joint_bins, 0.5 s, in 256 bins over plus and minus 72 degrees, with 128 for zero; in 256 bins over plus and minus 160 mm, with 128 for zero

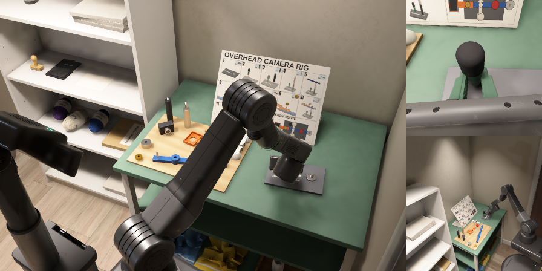R joints 19 57 78 86 32 65, 697 -99 35, 71 32 -63, 41 -91 0, 20. Torso joints 415. Camera -343 -483 1143, 60 43 -67, 56 -83 -3

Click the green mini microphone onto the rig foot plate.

128 127 128 127 128 129 87 129
